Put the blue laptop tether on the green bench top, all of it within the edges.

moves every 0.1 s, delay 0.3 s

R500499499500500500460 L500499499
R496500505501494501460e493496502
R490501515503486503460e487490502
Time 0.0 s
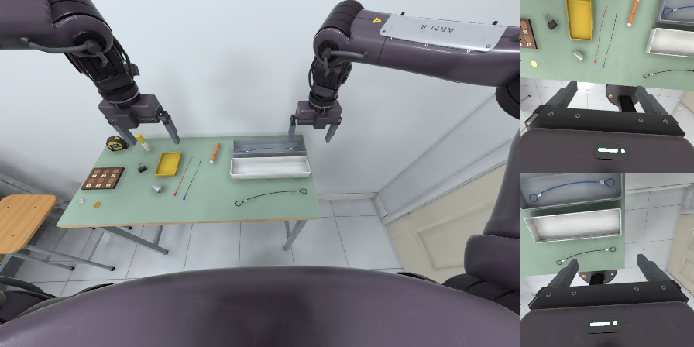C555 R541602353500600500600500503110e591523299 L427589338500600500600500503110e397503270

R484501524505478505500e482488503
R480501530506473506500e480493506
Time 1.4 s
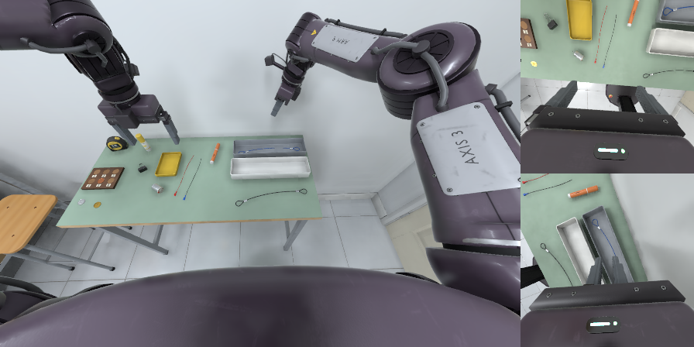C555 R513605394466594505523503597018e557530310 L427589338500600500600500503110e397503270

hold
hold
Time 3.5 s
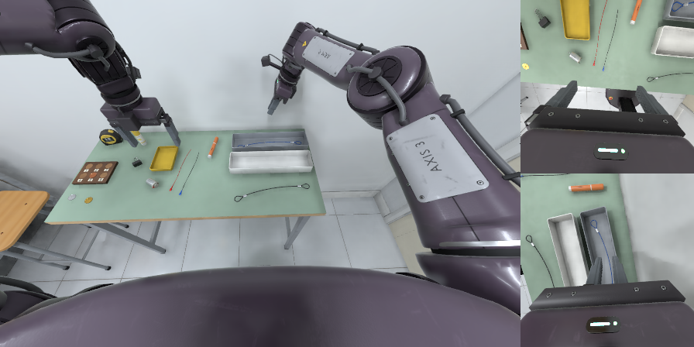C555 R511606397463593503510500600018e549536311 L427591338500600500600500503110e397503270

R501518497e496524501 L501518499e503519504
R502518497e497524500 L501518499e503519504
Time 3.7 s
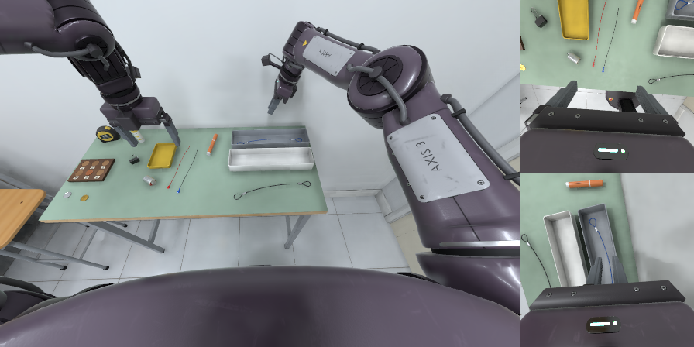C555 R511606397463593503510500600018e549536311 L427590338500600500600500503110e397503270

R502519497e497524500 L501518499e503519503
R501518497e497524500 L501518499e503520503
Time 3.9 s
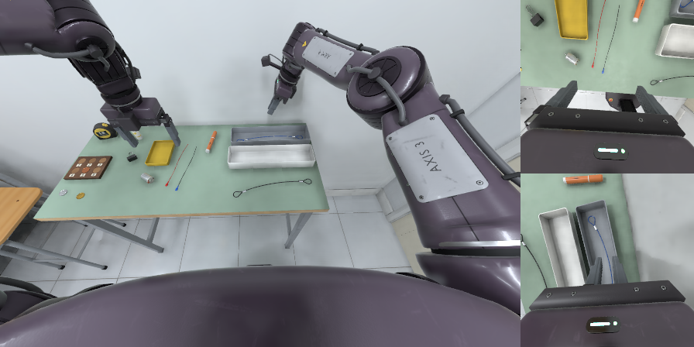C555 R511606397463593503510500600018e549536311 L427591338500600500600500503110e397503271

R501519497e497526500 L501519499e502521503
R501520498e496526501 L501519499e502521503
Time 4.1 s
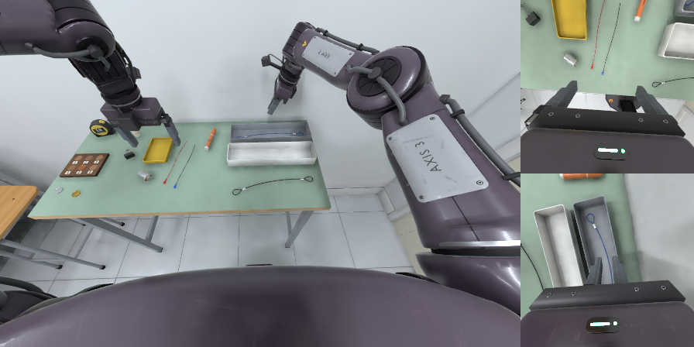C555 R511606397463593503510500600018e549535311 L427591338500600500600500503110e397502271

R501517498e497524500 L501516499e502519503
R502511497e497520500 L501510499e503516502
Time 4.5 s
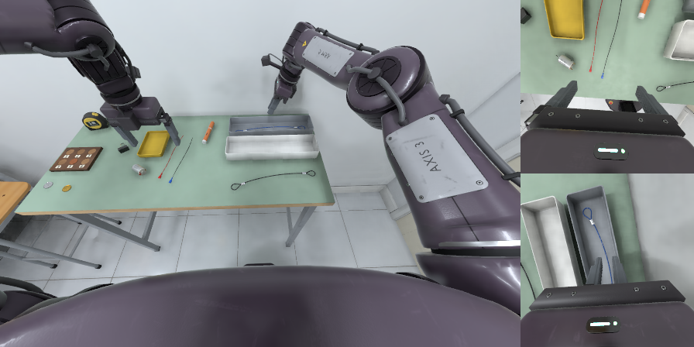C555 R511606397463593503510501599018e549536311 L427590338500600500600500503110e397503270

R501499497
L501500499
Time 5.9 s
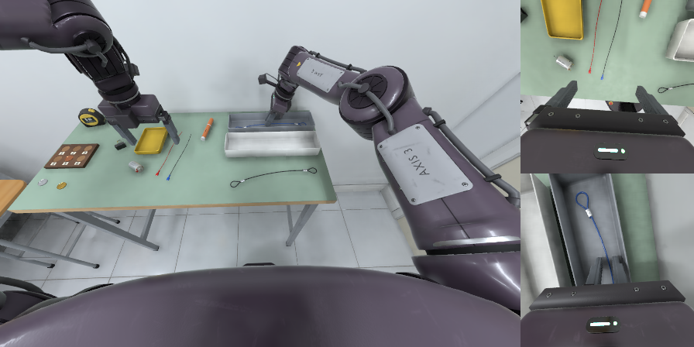C555 R508621396463593503508500600018e549543312 L427589338500600500600500503110e397503270

R502501497500500500482
hold
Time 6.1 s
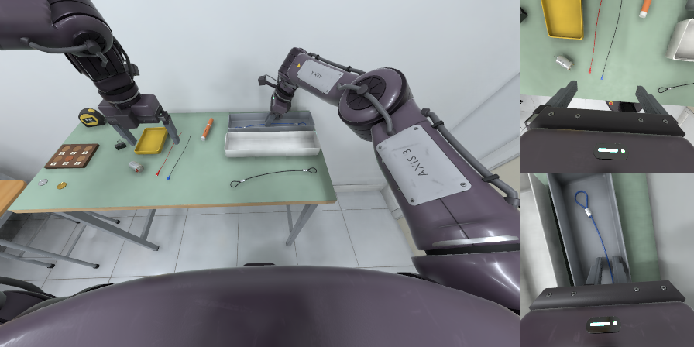C555 R508621396463593503508500600018e549543312 L427589338500600500600500503110e397503270

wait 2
R501502497
hold
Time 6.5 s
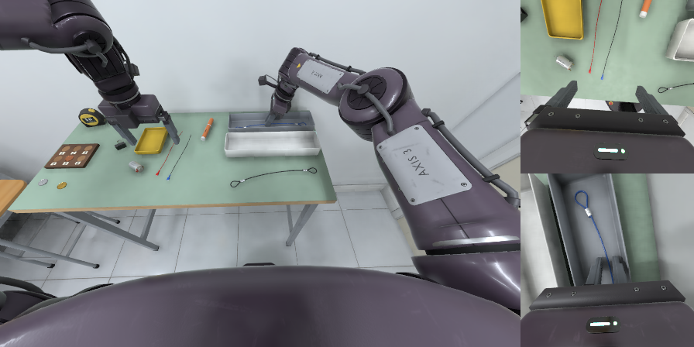C555 R508621396463593503508500600014e549543312 L427589338500600500600500503110e397503270

R501500497
R501490497
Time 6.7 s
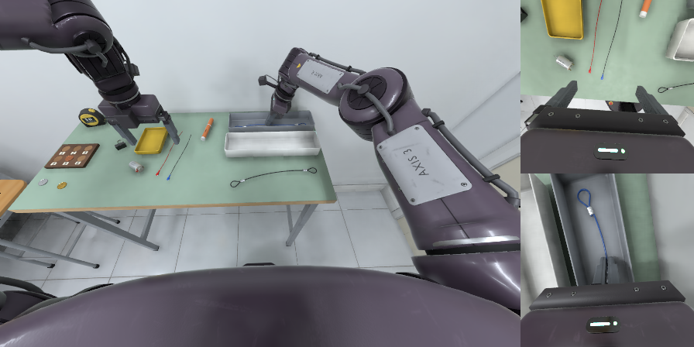C555 R508621396463593503508500600001e549543312 L427589338500600500600500503110e397503271

R501477497
R501460498
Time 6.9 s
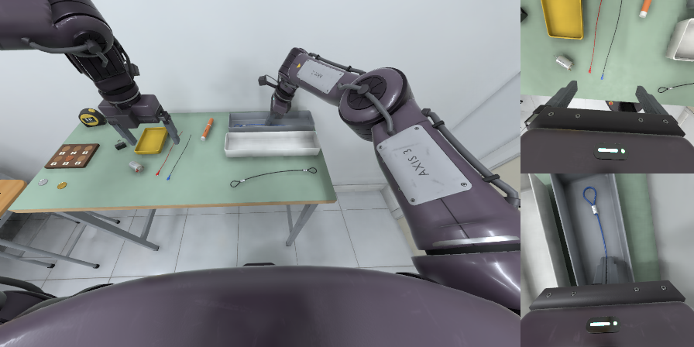C555 R508621396463593504508500600001e549543313 L427589338500600500600500503110e397503271

R502450497
R502453497
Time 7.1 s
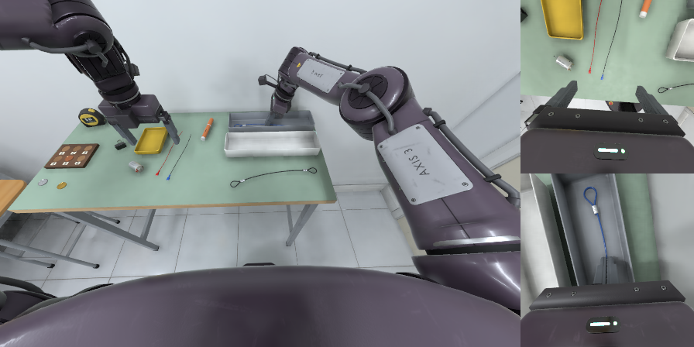C555 R508618395463593503508500600001e549540312 L427589338500600500600500503110e397503270

R501462497
R501478498
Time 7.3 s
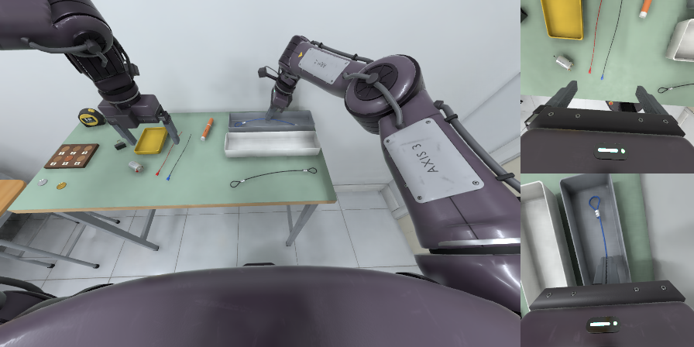C555 R508608396463593504508500600001e549534311 L427589338500600500600500503110e397503270

hold
hold
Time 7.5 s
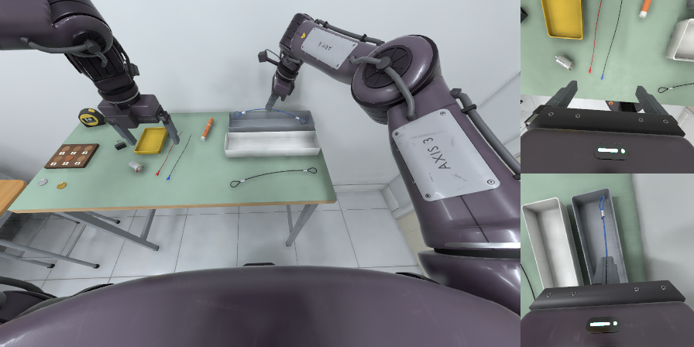C555 R508598396463593504508499600001e549531310 L427589338500600500600500503110e397503270

hold
R501499497
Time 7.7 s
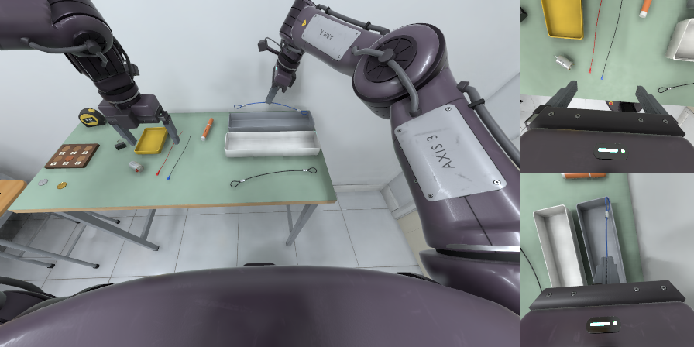C555 R508595396463593503508500600001e548530310 L427589338500600500600500503110e397503270

hold
hold
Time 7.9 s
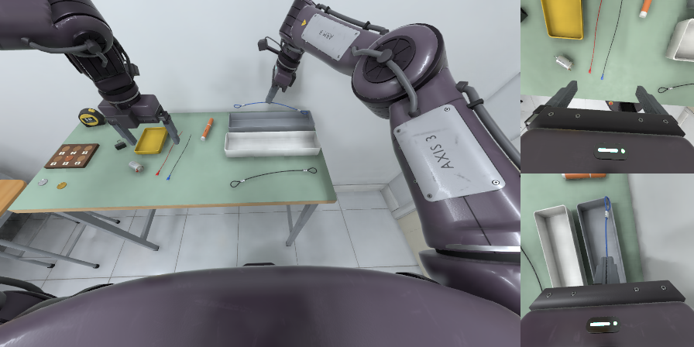C555 R508595396463593503508500600001e548530310 L427589338500600500600500503110e397503270

hold
hold
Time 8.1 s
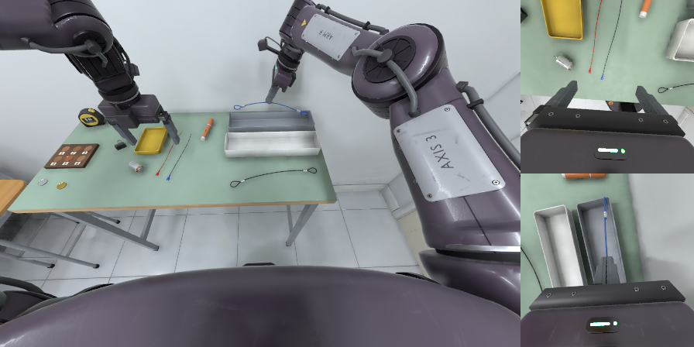C555 R508595396463593503508500600001e548530310 L427589338500600500600500503110e397503270

hold
R495500488500499500500
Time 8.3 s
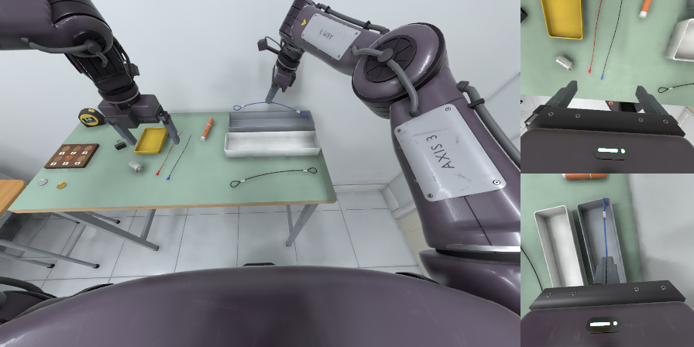C555 R508595396463593503508500600001e548530310 L427589338500600500600500503110e397503270

R488500478500498500500
R480498468500496500500
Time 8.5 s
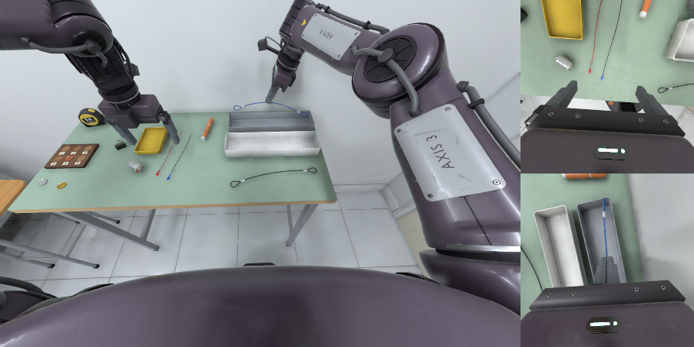C555 R508595396463593503508500600001e548530310 L427589338500600500600500503110e397503270

R475498460500495500500
R471499456500495500500
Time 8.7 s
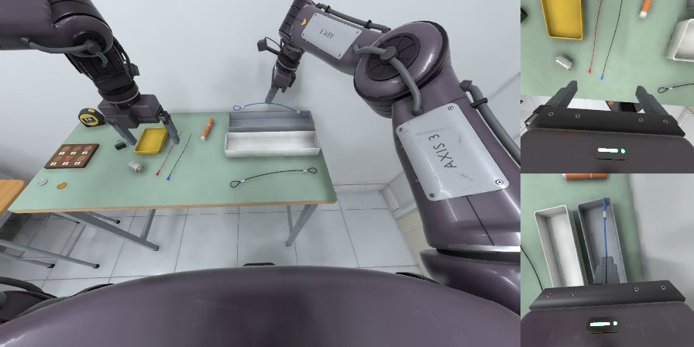C555 R506595393463593503507500600001e551526309 L427589338500600500600500503110e397503270

R470499456500495500500
R470499456499495500500e508493496
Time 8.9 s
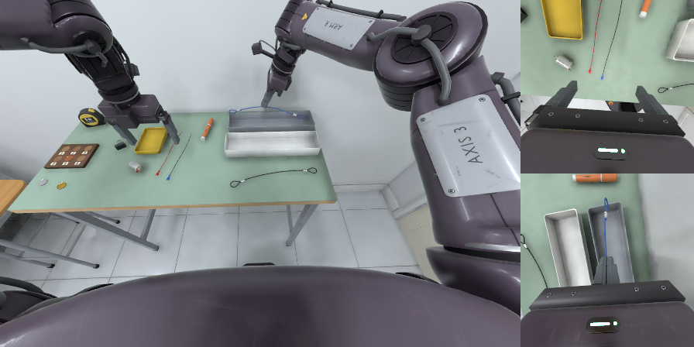C555 R501595385463593502504500600001e556522308 L427589338500600500600500503110e397503270

R470499456499495501500e504493496
R471500456500494501500
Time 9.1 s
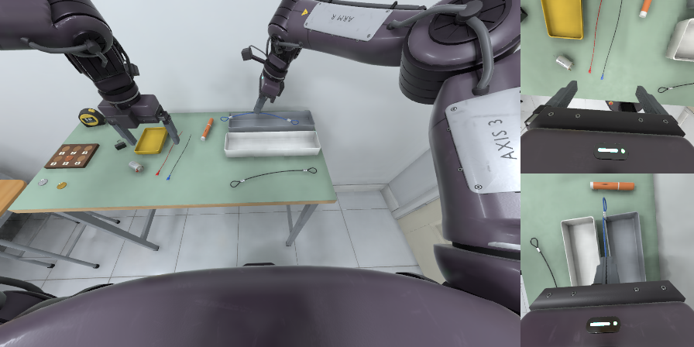C555 R494595376463593501500499600001e560520307 L427589338500600500600500503110e397503270

R471501457500494500500
R474507461500495500500
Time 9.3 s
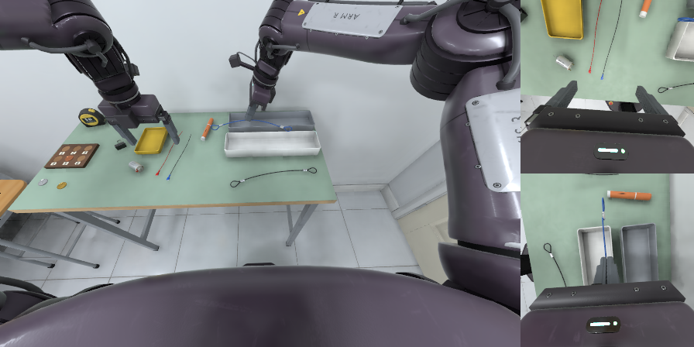C555 R487595367463593499497500600001e562518306 L427589338500600500600500503110e397503270

R478514467500496500500
R486525478
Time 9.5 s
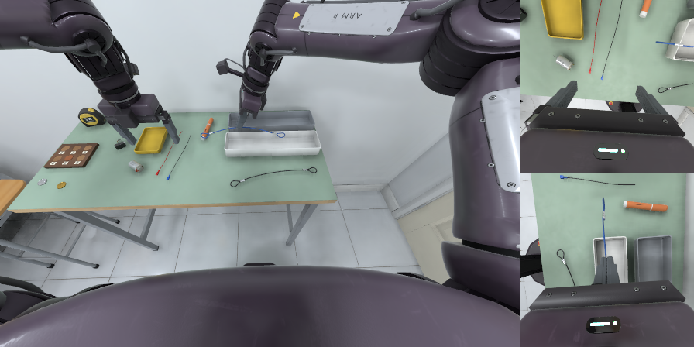C555 R480594357463593498492499600001e562517305 L427588338500600500600500503110e397502270

R493533488
R500536490
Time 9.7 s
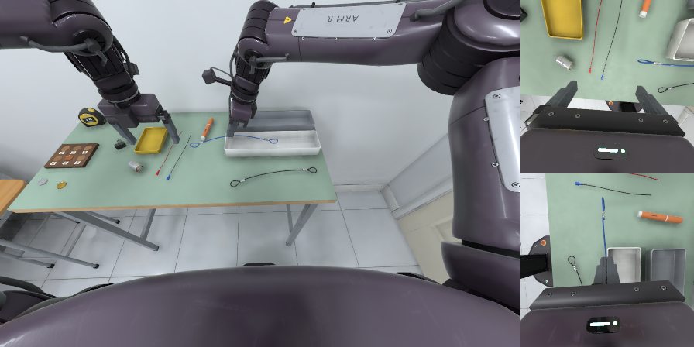C555 R474597349463593496489499599001e561518306 L427588338500600500600500503110e397503271

R503534487e502516506
R503527485e503512504
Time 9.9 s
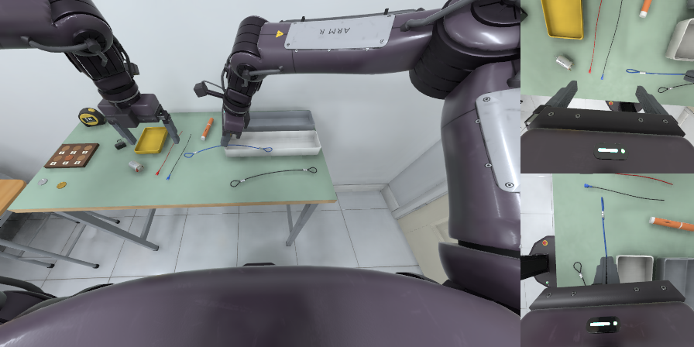C555 R471603345463593496488500599000e561522308 L427588338500600500600500503110e397503271

R503520484e503510503
R503514487e503507502
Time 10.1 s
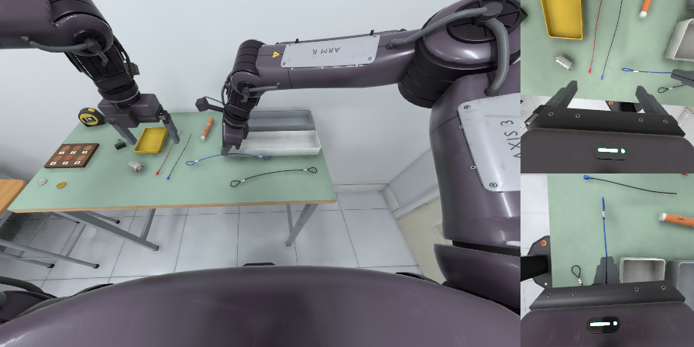C555 R471609344463593496488500599000e561524309 L427589338500600500600500503110e397502270

R502509491500500501515
hold
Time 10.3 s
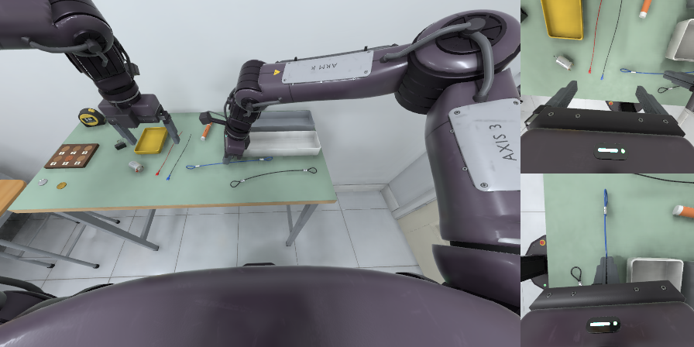C555 R472617340463593496488500599000e562528310 L427589338500600500600500503110e397503270

R501500498
hold
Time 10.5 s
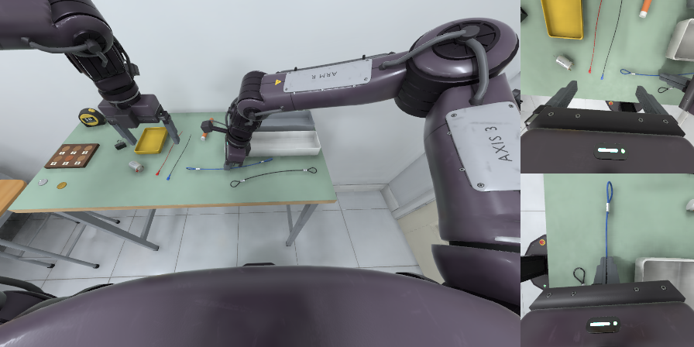C555 R472620337463593496488500599000e563529310 L427589338500600500600500503110e397503271

hold
hold
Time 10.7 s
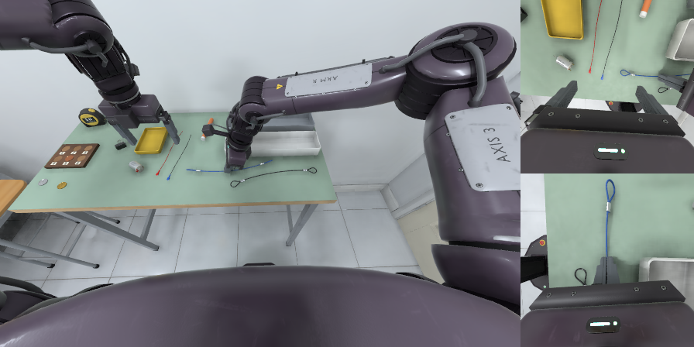C555 R472621337462593496488500599000e563530310 L427589338500600500600500503110e397503271

hold
hold
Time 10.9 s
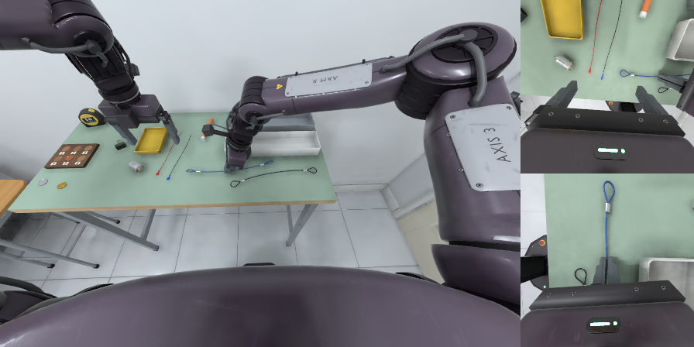C555 R472621337462593496488500599015e563530310 L427589338500600500600500503110e397503271

hold
hold
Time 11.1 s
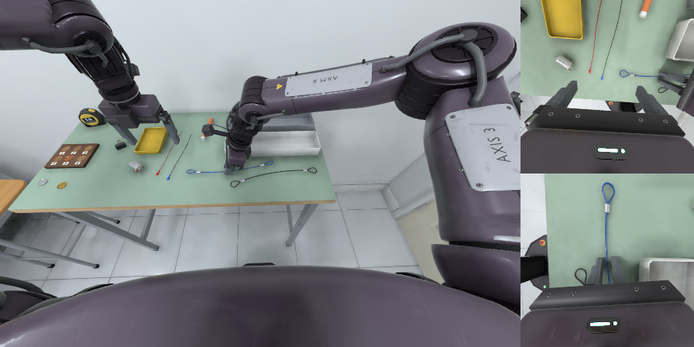C555 R472621337462593496488500599015e563530310 L427589338500600500600500503110e397503271

R501499501
hold
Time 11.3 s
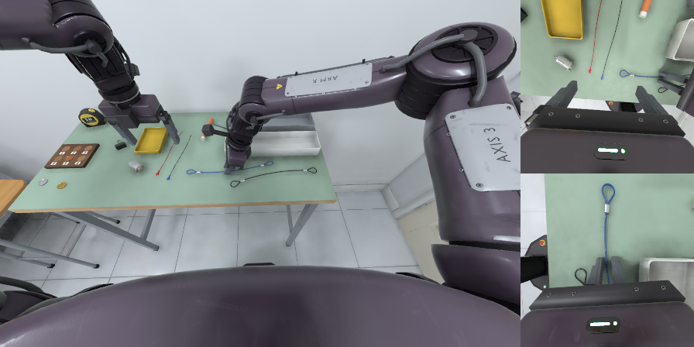C555 R472621337462593496488500599015e563530310 L427589338500600500600500503110e397503271

hold
hold
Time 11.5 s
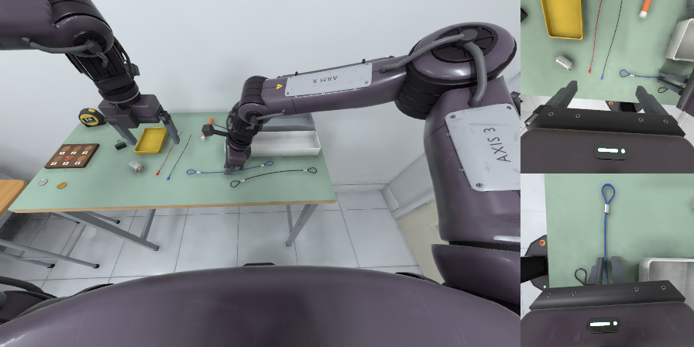C555 R472621337462593496488500599015e563529310 L427589338500600500600500503110e397503271

hold
R500489499
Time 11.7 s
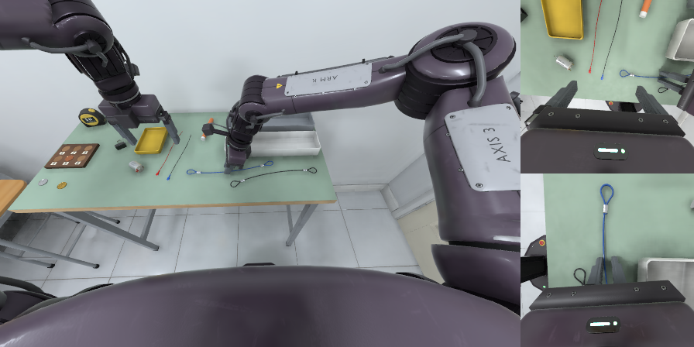C555 R472621337462593496488500599015e563530310 L427589338500600500600500503110e397503271

R500477500
R501466500
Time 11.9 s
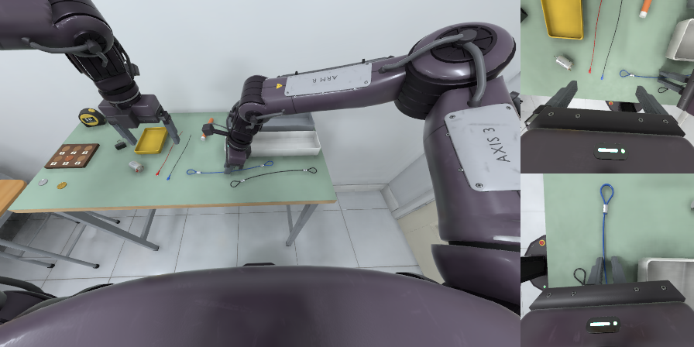C555 R472621337462593496488500599015e563530310 L427589338500600500600500503110e397503271

R501461499500500500540
R501463498500500499540e499481493
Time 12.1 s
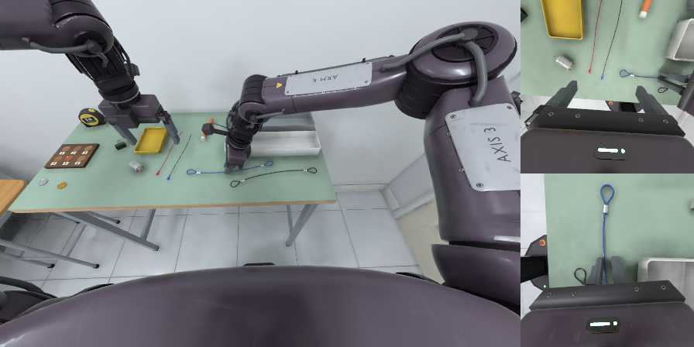C555 R472618337462593496488500599015e564527309 L427589338500600500600500503110e397503270

R501471498499500500540e498484493
R501484499499500500540e498492496
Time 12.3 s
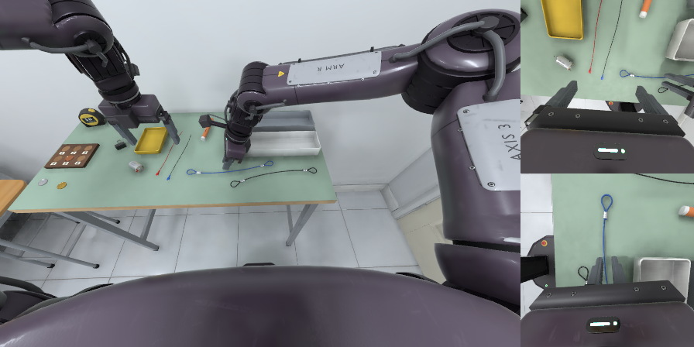C555 R472610337462593496488499599015e565523308 L427589338500600500600500503110e397503271

R501495500500500500540e498499500
R501499500500500500535
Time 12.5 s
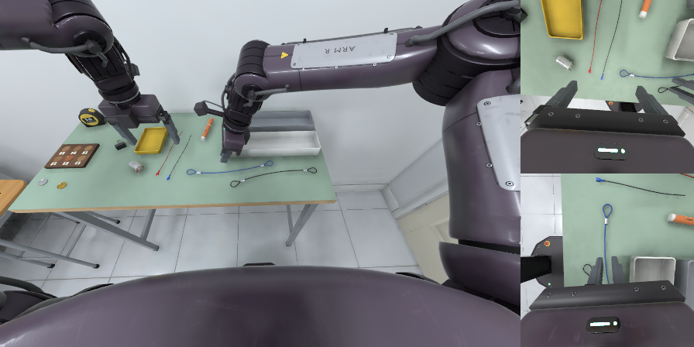C555 R472602337463593496488500599015e565519306 L427589338500600500600500503110e397503271

hold
hold
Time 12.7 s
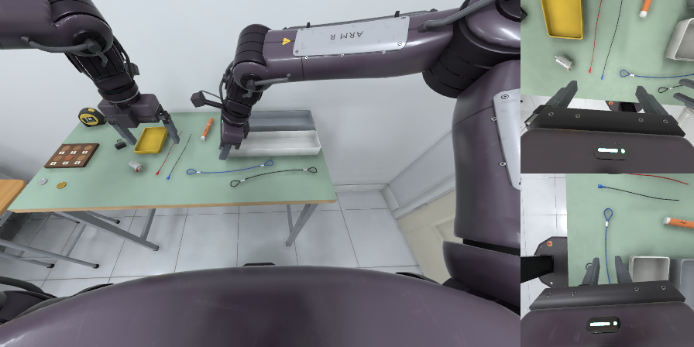C555 R472599337463593495488500599035e565518306 L427588338500600500600500503110e397503271

hold
hold
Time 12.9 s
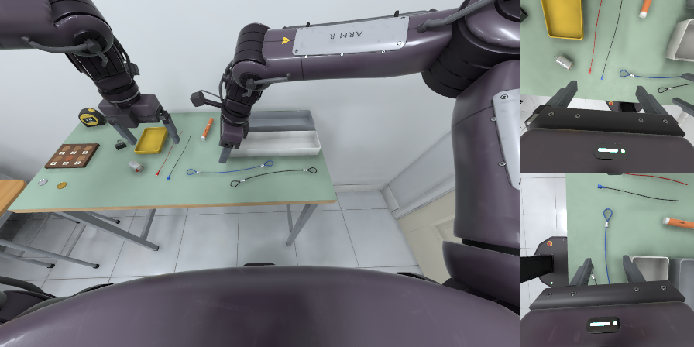C555 R472600338463593495488500599070e565519306 L427589338500600500600500503110e397503271

hold
hold
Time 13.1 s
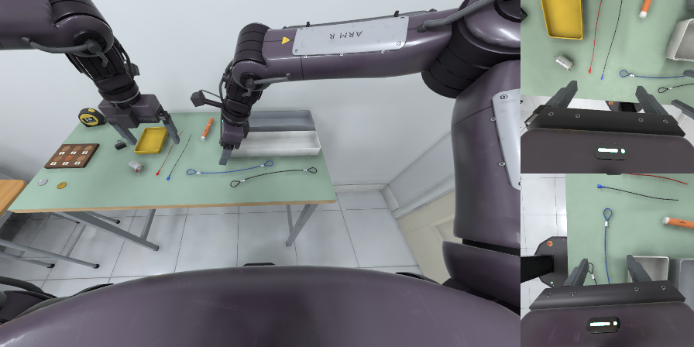C555 R472600338463593495488500599070e565519306 L427589338500600500600500503110e397503271

hold
hold
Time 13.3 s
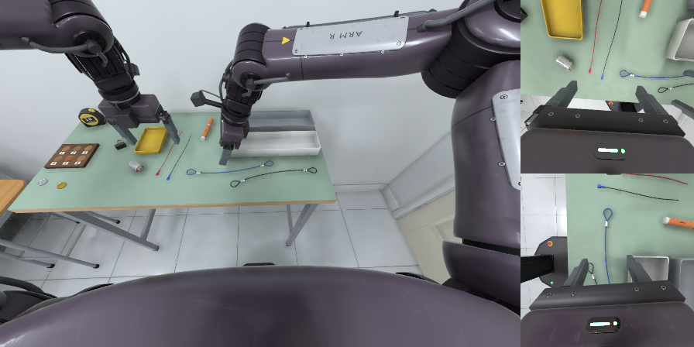C555 R472600338463593495488500599070e565519306 L427589338500600500600500503110e397503271

hold
hold
